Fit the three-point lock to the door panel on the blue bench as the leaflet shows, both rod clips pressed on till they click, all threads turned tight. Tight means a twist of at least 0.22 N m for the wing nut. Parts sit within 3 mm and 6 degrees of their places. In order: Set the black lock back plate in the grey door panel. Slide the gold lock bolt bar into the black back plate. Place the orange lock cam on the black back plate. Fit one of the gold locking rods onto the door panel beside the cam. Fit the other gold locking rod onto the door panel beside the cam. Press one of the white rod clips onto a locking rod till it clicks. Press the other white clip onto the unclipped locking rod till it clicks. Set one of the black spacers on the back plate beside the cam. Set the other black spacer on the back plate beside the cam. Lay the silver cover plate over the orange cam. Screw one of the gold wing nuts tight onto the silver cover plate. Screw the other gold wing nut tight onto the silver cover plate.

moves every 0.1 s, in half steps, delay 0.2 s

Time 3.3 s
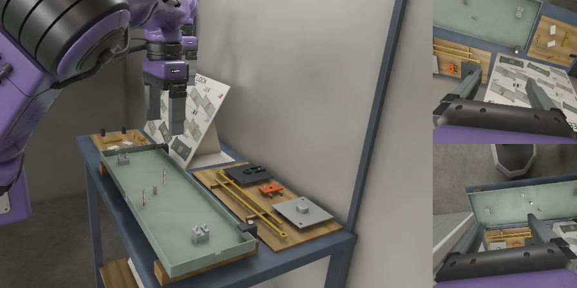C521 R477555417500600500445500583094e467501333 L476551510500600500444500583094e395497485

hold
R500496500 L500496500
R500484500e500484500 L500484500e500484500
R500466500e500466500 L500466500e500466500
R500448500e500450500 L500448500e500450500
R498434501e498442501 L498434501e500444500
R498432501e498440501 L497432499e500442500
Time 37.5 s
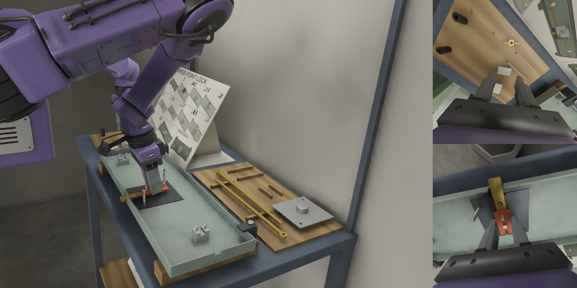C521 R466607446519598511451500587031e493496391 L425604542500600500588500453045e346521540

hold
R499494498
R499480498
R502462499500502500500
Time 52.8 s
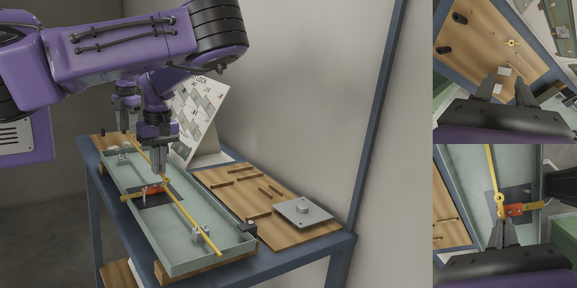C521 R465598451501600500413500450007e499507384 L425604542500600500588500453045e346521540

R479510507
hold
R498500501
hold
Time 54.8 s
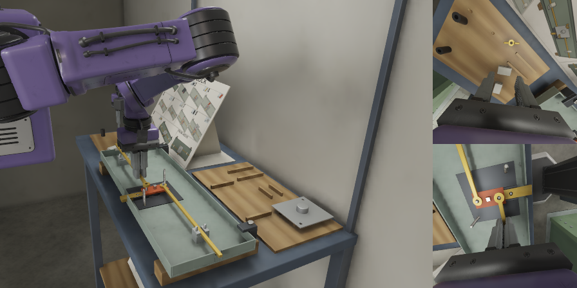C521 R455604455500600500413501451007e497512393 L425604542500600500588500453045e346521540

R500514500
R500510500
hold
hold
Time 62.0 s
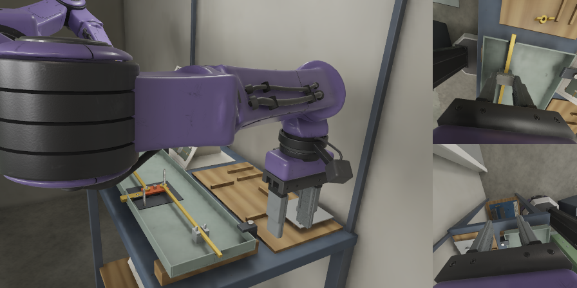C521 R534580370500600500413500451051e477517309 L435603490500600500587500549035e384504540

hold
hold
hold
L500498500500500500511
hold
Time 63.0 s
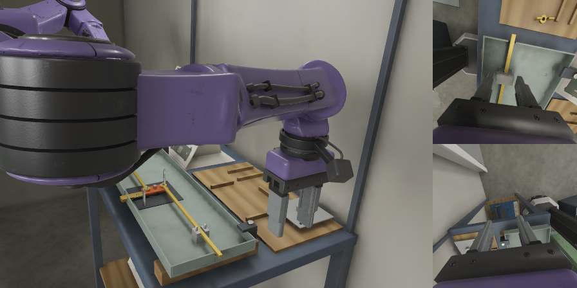C521 R534580370500600500413500451051e477517309 L435603490500600500587500549046e384504540

L498462505501498502500
L498464513501496502500
L491474537504488505500
L483486563504480507500e448506507
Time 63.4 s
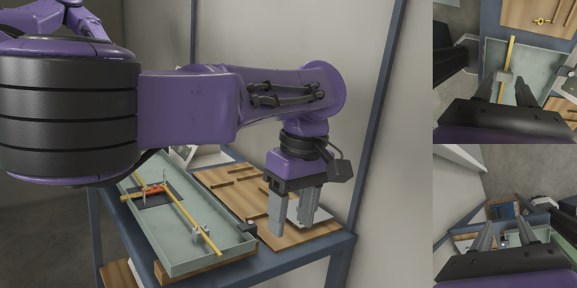C521 R534580370500600500413500451051e477517309 L435599490500600500587500550046e382503540

L472494592508472510500e431512509
L460500611510468511500e417520509
L449502623513464513500e409524506
L439506624515462514500e406536504
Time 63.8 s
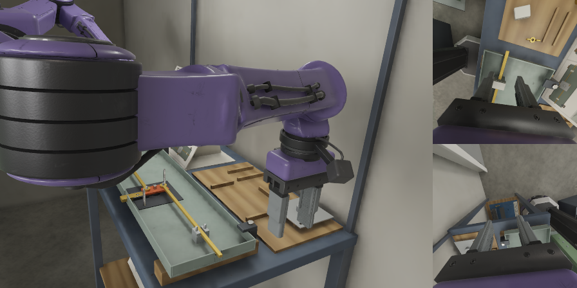C521 R534580370500600500413500451051e477517309 L432597500496600503581502559046e374502541

L434520617515462514500
L431536608515464514500
L441542588514470510500
L452540565511478507500
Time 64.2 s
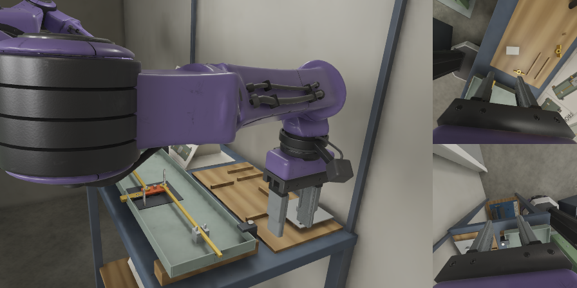C521 R534580370500600500413500451051e477516309 L423598519488599508567502574046e360507542

L469528540
L484516520505494502500
hold
hold
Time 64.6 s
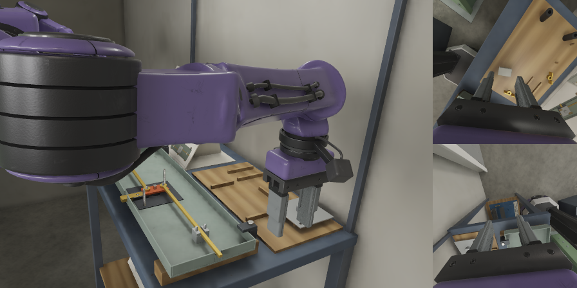C521 R534580370500600500413500451051e477516309 L416604529483598511558501581046e351513541

hold
hold
hold
L500510500
L499524498
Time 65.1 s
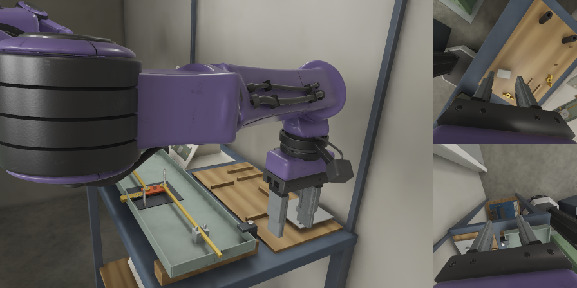C521 R534580370500600500413500451051e477516309 L415604530483598512558500582046e351514541

L499546498
L499562498e541502507
L500564500
L500552500
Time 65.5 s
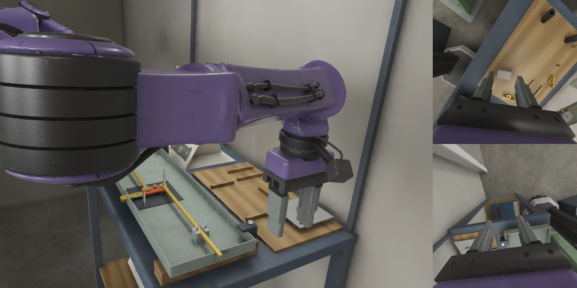C521 R534580370500600500413500451051e477516309 L415607530483598512558500582046e354513541

L500532500
L499516498
hold
L500502500498498501460
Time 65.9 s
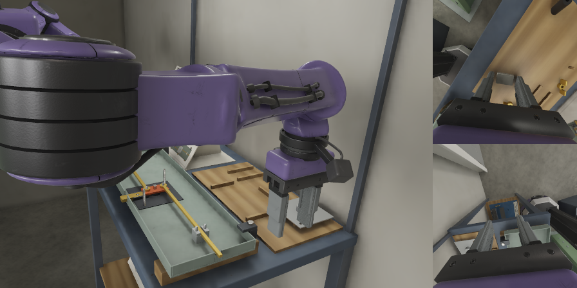C521 R534580370500600500413500451051e477517309 L415616530483598512558500582046e359513543

L500502500498498501460
L500500500500500500460
L500500500500500500490
L500498500500500500490
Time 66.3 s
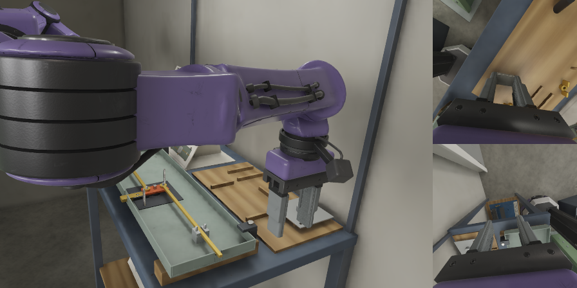C521 R534580370500600500413500451051e477517309 L415617530482598511557501582035e360514543

L500484500500500500490
L500462500
L504428494498506501500e455500492
L514398485496514501500e459492491
L536384462490536501500
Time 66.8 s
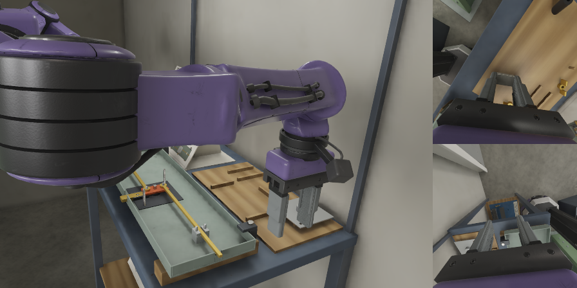C521 R534580370500600500413500451051e477517309 L415615530483598512557500582035e358513542

L562386439486560503500
L584414412482584502500
L602446391477600501500e623436494
L609474374475612500500e640456490
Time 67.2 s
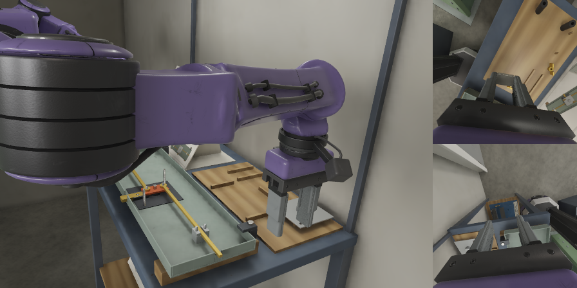C521 R534580370500600500413500451051e477517309 L420599525484598510569504572035e355510541

L613490366474616498500e647478484
L609498361473618496500e646494476
L608502358475618494500e638510472
L605502354477620493500e634520465
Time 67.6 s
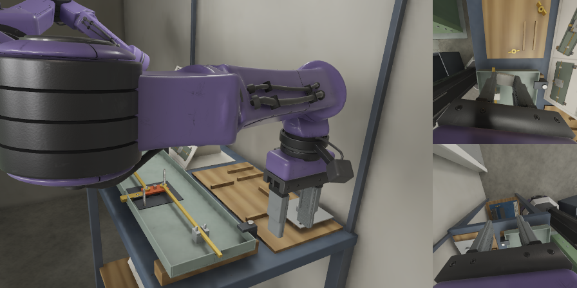C521 R535580370500600500413500451051e477517309 L436592508488599507597510523035e376500540

L604502353478620491500e631530455
L601502351480620490500e624536449
L599502350481620487500e618544443
L594500348482620485500e610550437
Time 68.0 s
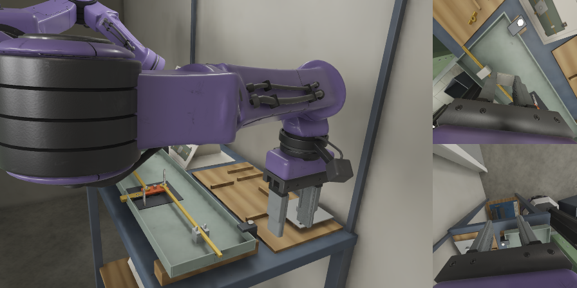C521 R534580370500600500413500451051e477517309 L451592490492600502594509467035e398502535

L591500346484618484500e604554428
L589500345485618482500e596556423
L586500344487618481500e591560414
L581500341488618479500e584560406
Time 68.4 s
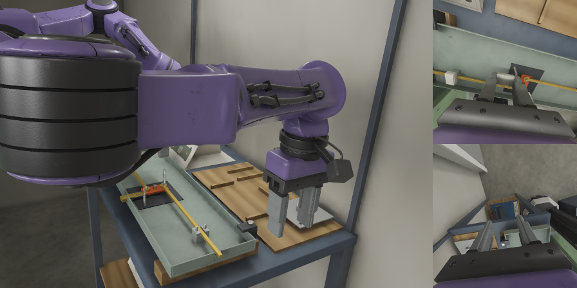C521 R534580370500600500413500451051e477517309 L468592464497600496548498412035e416509525

L579500340490618478500e578562395
L574502339492618475500e570564389
Re500498500 L572506340493618475500e559566383
L565522345495614472500e549568378
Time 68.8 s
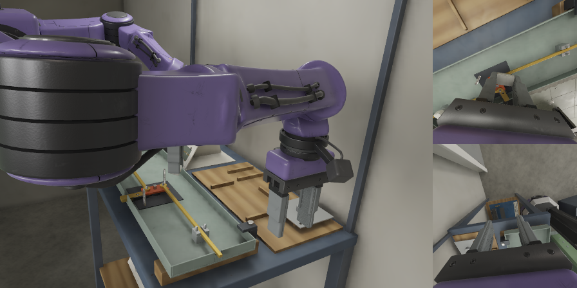C521 R534580370500600500413500451051e477517309 L481592440502599490486490402035e431518511

L558536355497604473500e535570380
L543540384499584477500
L530536416498560482500
L517524452498536488500
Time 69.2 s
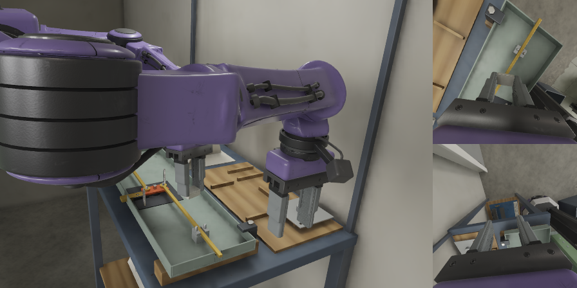C521 R534580370500600500413500451051e477517309 L492594416507599485430494429035e439528492

L509514476
hold
L501502497
hold
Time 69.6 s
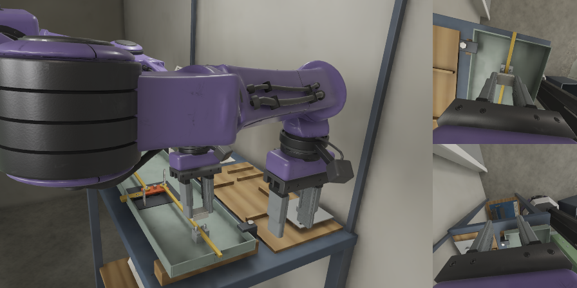C521 R534580370500600500413500451051e477517309 L496599406510598482414499449035e441533482

hold
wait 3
L499500498
L502502493
L503504490
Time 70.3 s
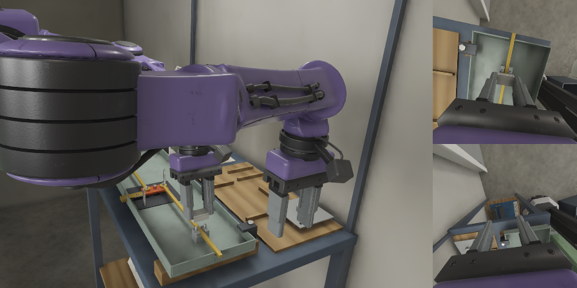C521 R534580370500600500413500451051e477517309 L496599405510598482413500450035e441534482

L504504488
L506504487
L506504485
hold
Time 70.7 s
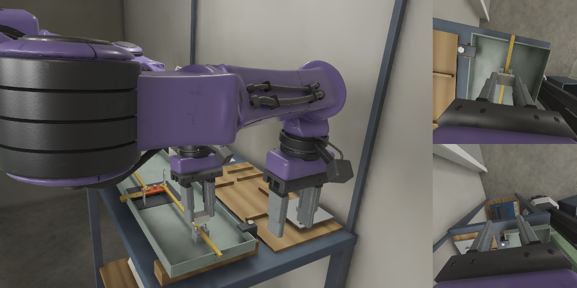C521 R534580370500600500413500451051e477517309 L497600404510598482413500450035e441534481

L502502493
L501504497
L500508500
L500512500
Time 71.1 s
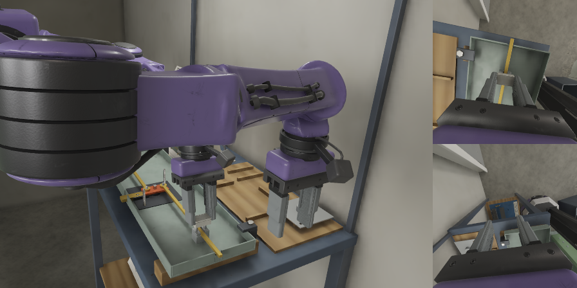C521 R534580370500600500413500451051e477517309 L497600402510598482413500450035e441534478

L500516500
L500516500
L500518500
L500516500
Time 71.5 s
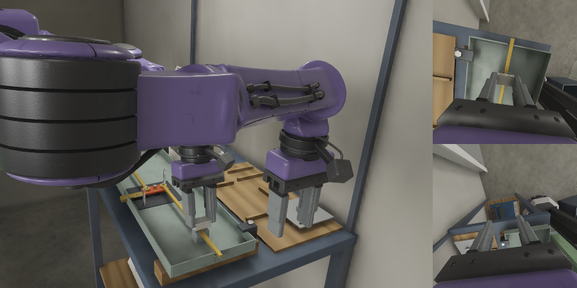C521 R534580370500600500413500451051e477517309 L497602402510598482413500450035e441535478

L500516500
L500518500
L500522500
L500526500e498516494
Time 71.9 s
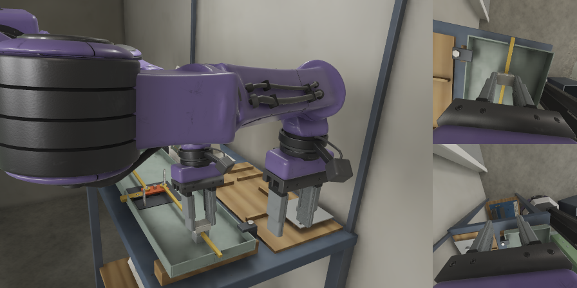C521 R534580370500600500413500451051e477517309 L497604402511598481413500450035e441536478

L500528500e496520495
hold
hold
hold
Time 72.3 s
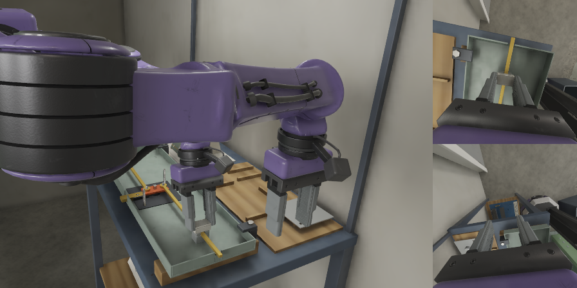C521 R534580370500600500413500451051e477516309 L497604402511597481413500450035e441536478

L500522500503500503500
L500518500
L500514500
L500508500
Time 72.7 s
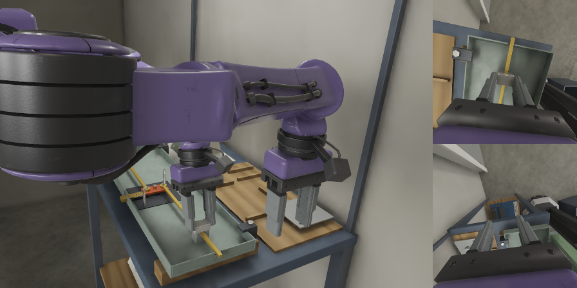C521 R534580370500600500413500451051e477516309 L497604402511598481413500450035e441537478

L500504500
L500502500
hold
hold
